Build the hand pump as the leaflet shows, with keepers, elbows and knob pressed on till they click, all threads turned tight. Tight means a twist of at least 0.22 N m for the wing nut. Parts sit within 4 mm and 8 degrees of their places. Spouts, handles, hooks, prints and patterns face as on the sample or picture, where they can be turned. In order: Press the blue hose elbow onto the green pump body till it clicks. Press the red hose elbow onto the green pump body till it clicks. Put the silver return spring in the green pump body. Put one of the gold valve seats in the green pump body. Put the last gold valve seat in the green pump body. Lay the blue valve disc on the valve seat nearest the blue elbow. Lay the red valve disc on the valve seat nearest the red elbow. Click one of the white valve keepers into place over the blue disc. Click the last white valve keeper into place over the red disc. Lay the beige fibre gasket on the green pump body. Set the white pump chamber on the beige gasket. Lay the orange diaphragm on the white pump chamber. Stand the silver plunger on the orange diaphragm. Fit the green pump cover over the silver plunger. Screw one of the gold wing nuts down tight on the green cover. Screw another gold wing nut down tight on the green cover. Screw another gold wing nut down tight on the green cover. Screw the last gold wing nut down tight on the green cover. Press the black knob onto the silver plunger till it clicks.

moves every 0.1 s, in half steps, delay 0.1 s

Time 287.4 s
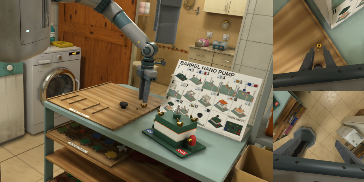C519 R510511348500600500494500400128e467457276 L524621568500600500546500411032e457504588

hold
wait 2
L504502499500504500500
L510510500500508500500
L510526500
L506540499
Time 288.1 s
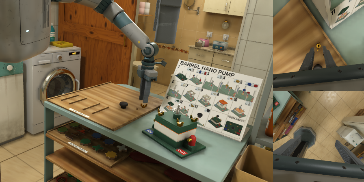C519 R510511348500600500494500400128e467457276 L524622568500600500544500410032e458504587

L500542500
L498534500
L498520500
L496508499500500498468
L498500498
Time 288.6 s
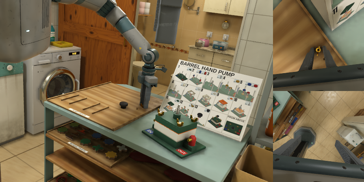C519 R510511348500600500494500400128e467457276 L525629568500600500543500410032e462508585

hold
hold
L498496498
L501484496500502500500
L503470488
L513456468500508500500
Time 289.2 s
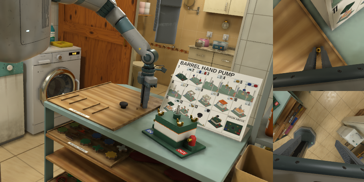C519 R510511348500600500494500400128e467457276 L525629568500600500542500409015e461508585

L523450442500514500500
L538444414500522500500
L546440396500528500500e556494480
L553436385500530500500
L554434381500530500500
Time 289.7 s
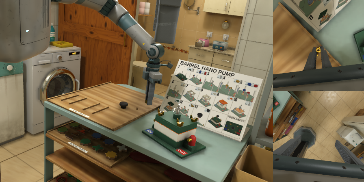C519 R510511348500600500494500400128e467457276 L531619555500600500532500405015e465506584

L552434380500530502500
L551434382500530502500
L553434383500530500500
L553436383500530500500
L550438388500530500500e584490447
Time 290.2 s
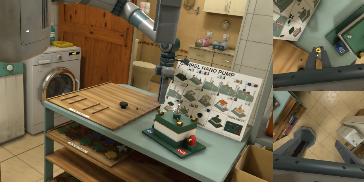C519 R510511348500600500494500400128e467457276 L543606530500600500510500401015e480505577

L546446396500526500500e580484446
L536468414498522500500
L527492434498516500500
L515516460498510500500
L509526479
